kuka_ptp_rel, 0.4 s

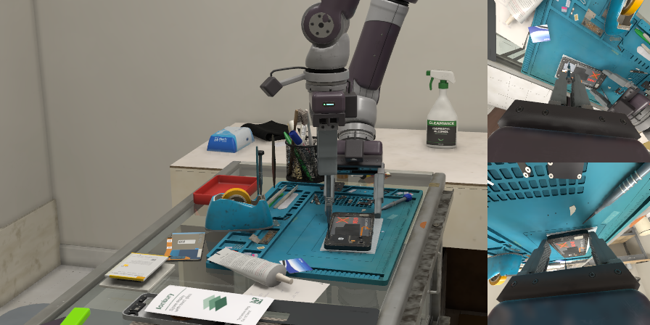R joints -20 43 56 63 76 37 -148, 402 74 25, -8 60 -80, -99 -14 0, 74. L joints 3 21 35 99 0 25 -165, 416 206 140, 0 0 -100, 31 -95 0, 14. Torso joints 915. Base. Camera 121 1414 486, 33 -91 -26, -94 -33 -3

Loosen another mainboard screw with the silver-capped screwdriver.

R: PTP_REL {A1 0.01, A2 0.06, A3 -0.06, A4 -0.03, A5 -0.05, A6 0.01, A7 0.05}
R: GRIP(68.0)
L: PTP_REL {A1 0.01, A2 0.16, A3 0.34, A4 0.02, A5 -0.40, A6 -0.90, A7 -0.24}
L: GRIP(0.0)
